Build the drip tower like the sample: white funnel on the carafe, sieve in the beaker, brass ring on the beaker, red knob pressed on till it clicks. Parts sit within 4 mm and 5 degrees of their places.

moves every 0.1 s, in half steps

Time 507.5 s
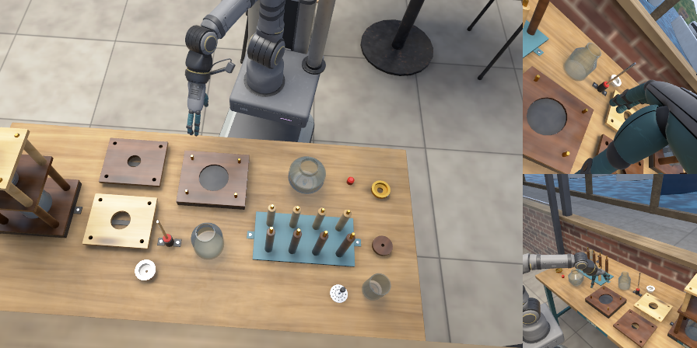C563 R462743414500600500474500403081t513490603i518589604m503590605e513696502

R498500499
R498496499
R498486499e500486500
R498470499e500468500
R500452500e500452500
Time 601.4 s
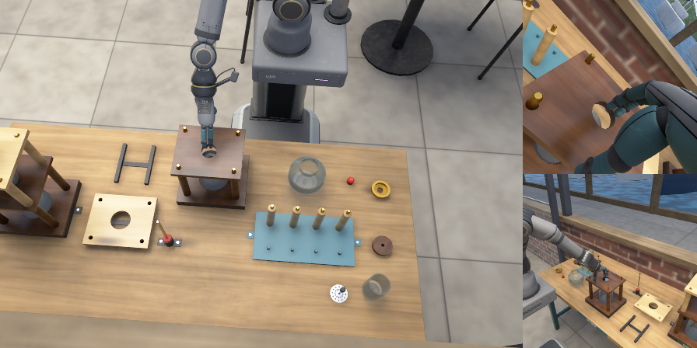C563 R470745403502600499494499400073t513497604i518582605m503582606e492645482

R529474452500492500500
R549466427500490500500
R567464413500488500500
R586474412500488500500
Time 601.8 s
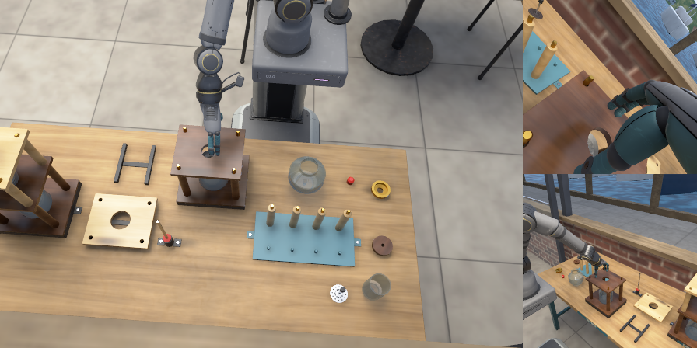C563 R476741394502600499498499400074t513496605i518583605m503582606e496643476

R598486416500488500500
R605506426499490502500
R611524435500490503500
R612542444499490502500
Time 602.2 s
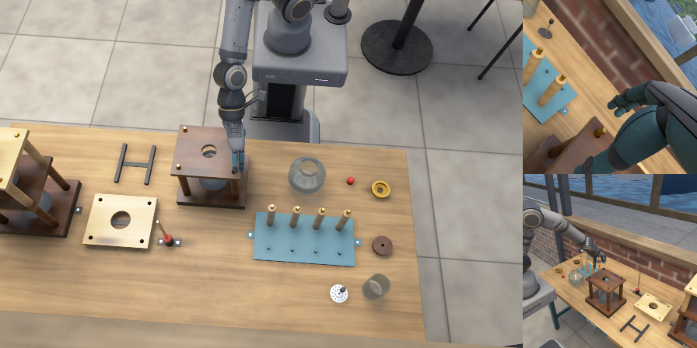C563 R492740382501600499505499400074t513496605i518583605m503582606e501644467

R610552450500490500500
R602554456500490500500
R592552464500492500500
R564536475500494500500
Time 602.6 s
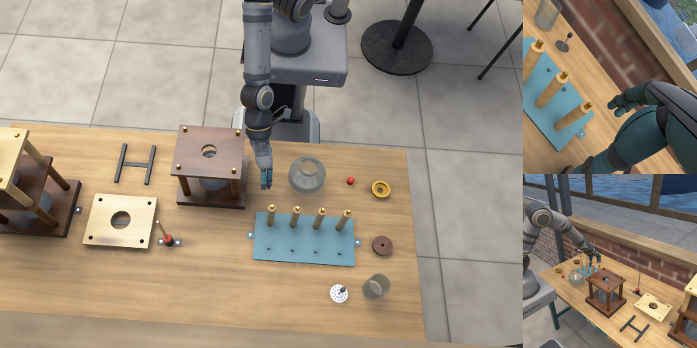C563 R509749374501600499510499401074t513496605i518583605m503582606e504647456

R535520486
hold
hold
hold
hold
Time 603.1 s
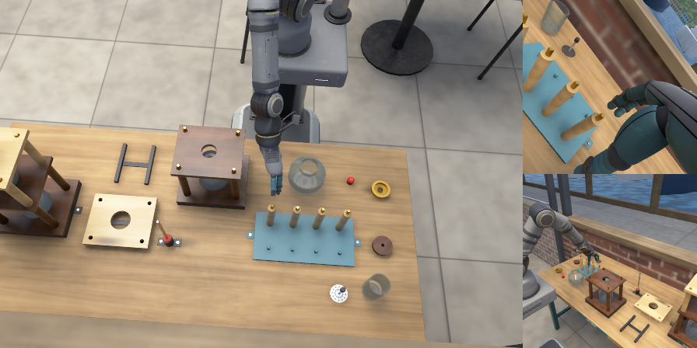C563 R514751372501600499511499401074t513496605i518583605m503582606e505649453

B508501500
B522501500
B539502500
B551503500
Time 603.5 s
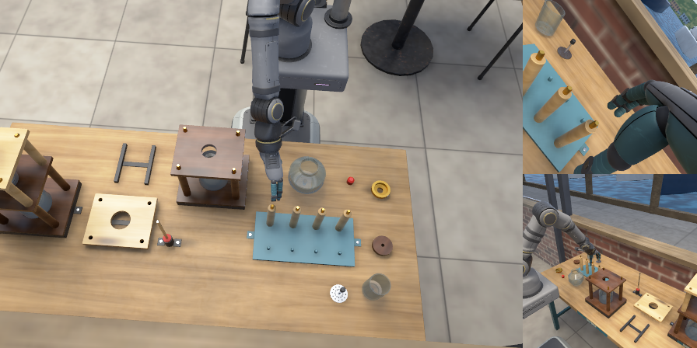C563 R514751365501600499511499401074t513496605i518583605m503582606e505649445

B556504500
B554504500
B544503500
B529502500
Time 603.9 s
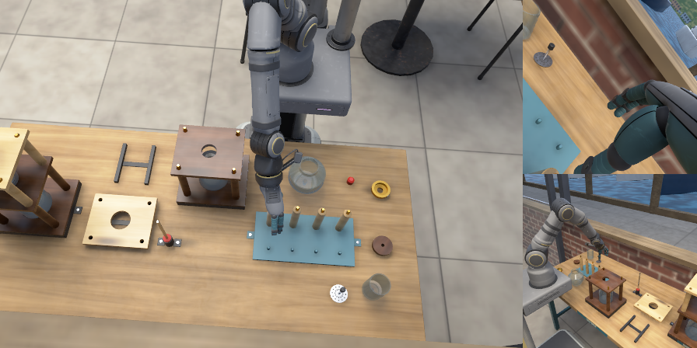C563 R514752343501600499511499401074t513496605i518583605m503582606e505649424

hold
hold
hold
hold
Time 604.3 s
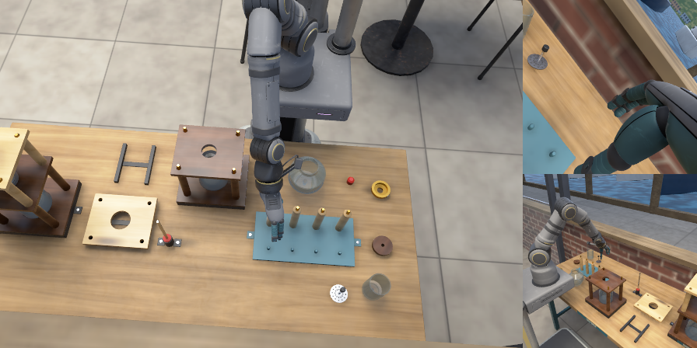C563 R514751341501600499511499401074t513496605i518583605m503582606e505648421

R500502497
hold
hold
R531506486500496500500
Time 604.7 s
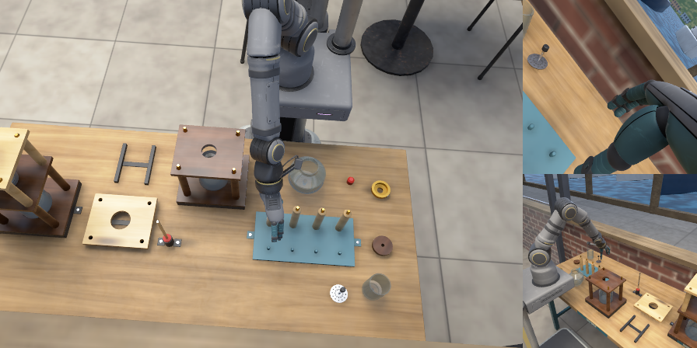C563 R514751341501600499511499401074t513496605i518583605m503582606e505649421

R562512471500492500500
R596520454500486500500
R613522445500484500500
R621526441500484500500
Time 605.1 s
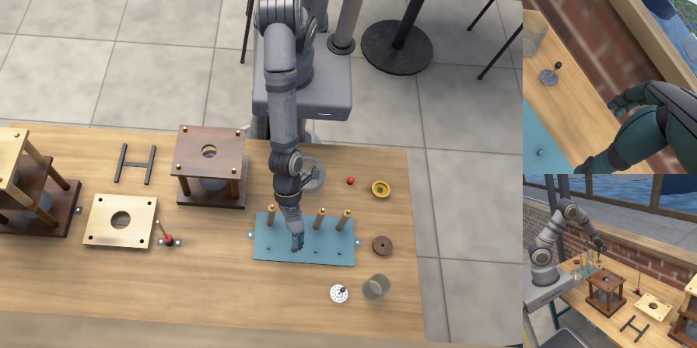C563 R528754334501600500518499402074t513496605i518583605m503582606e512651415

R624526440500482500500
R624526440499482502500
R624526440499482502500
R626526442499484502500
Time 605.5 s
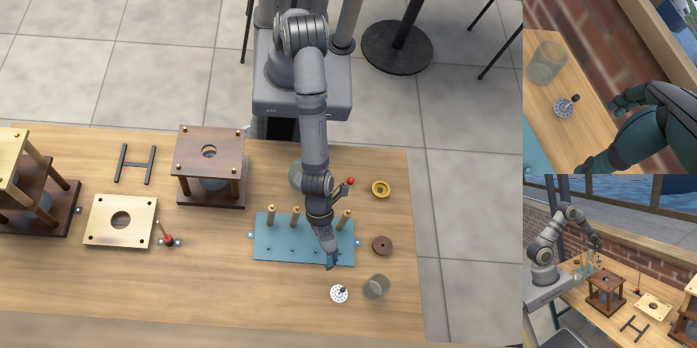C563 R548759324501600500528500404074t513496605i518583605m503582606e525658406

R626528442500484500500
R625530443500482500500
R622532444500482500500
R617532447499484502500
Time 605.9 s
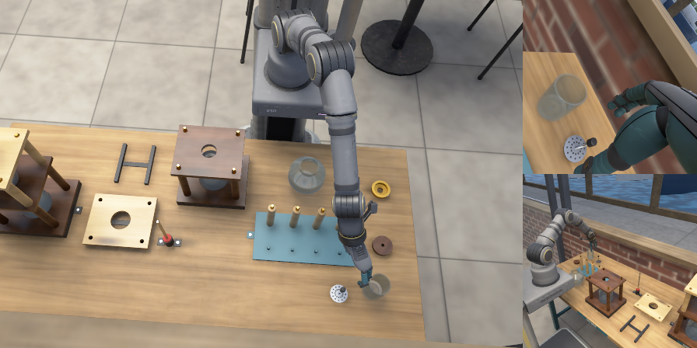C563 R569764314500600501537501407074t513496605i518583605m503582606e539669399

R609534451497484500500
R593532459498486499500
R574528468498488499500
R546518479
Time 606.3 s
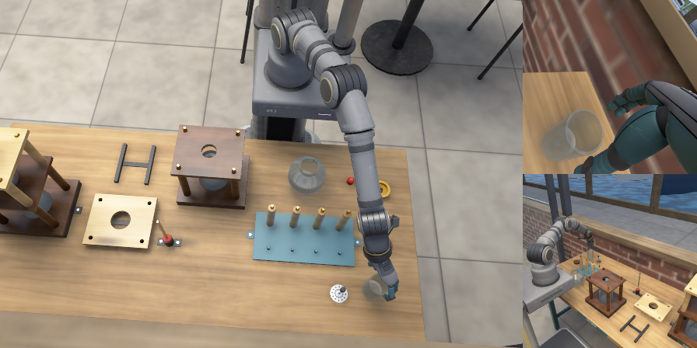C563 R584769308500600501544501410074t513496605i518583605m503582606e549684396

hold
R506502495
hold
hold
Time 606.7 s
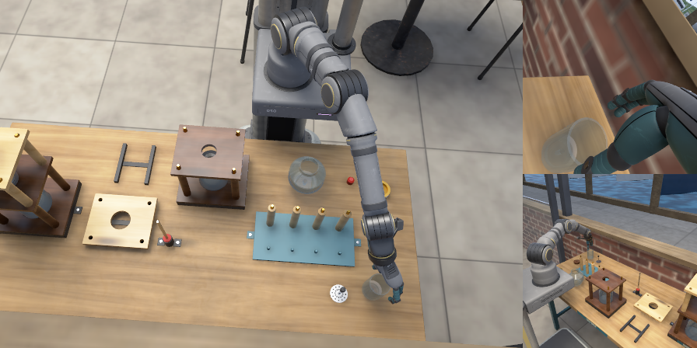C563 R586770307500600500545500411074t513496605i518583605m503582606e550688396

hold
R496516502
R494534501
R494546501
R496546499
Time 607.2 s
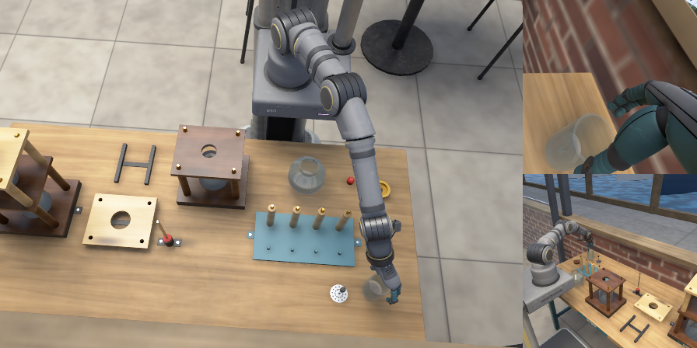C563 R585774307500600500545500411074t513496605i518583605m503582606e550691395

R497540500
R499534502
R500522500
hold
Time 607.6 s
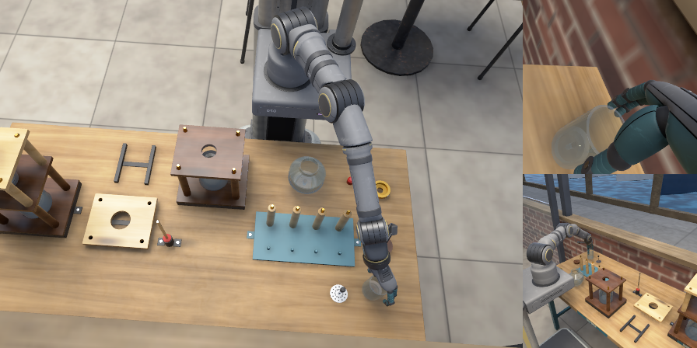C563 R585780307500600500545500411074t513496605i518583605m503582606e549695394

hold
hold
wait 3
R496498502
hold
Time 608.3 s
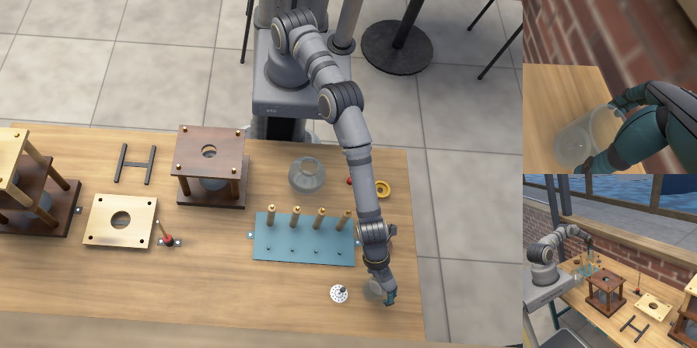C563 R585781307500600500545500411074t513496605i518583605m503582606e550696394

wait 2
Rt500502500i500498500m500498500
Rt500504500i500495500m500496500
Rt500504500
Rt500504500i500496500m500496500
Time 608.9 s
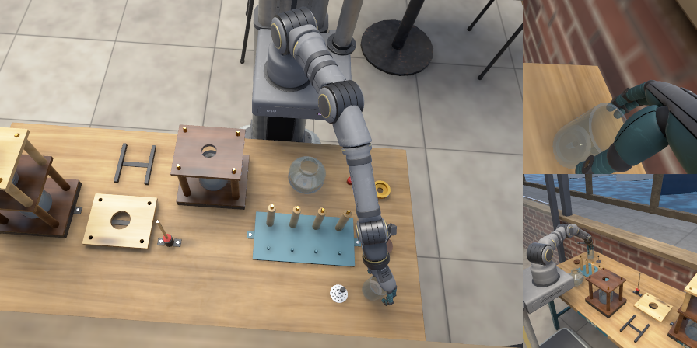C563 R585781307500600500545500411066t513500605i518578606m503579606e549695394

Rt500504500i500496500m500495500
Ri500496500
Rt500503500i500496500m500495500
Rt500503500i500496500m500495500
